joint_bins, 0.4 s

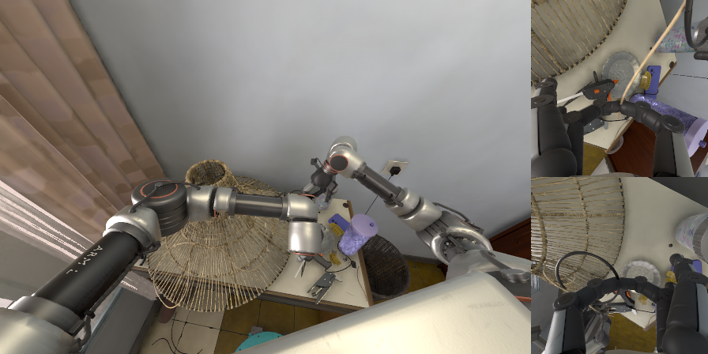R joints 30 48 -31 118 72 -98 130, 518 -302 181, 1 29 -96, 13 -95 -29, 0, tips 0 -10 129, 23 78 145, 0 6 131, -23 78 145. L joints 73 -13 -102 89 -133 65 45, 376 -253 133, 33 -40 -86, 30 -82 49, 0, tips 0 8 129, 23 -90 139, 0 -4 131, -23 -87 140. Torso joints 767. Base. Head -14 45. Camera 129 -19 740, 69 -17 -71, -24 -97 0

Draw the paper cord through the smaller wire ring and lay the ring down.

130 127 125 127 126 127 123 0 128 128 128 128 128 128 128 128 128 128 128 128 128 129 128 129 128 127 128 1 128 128 128 128 134 131 128 128 128 128 132 130 128 128 128 128 128 128
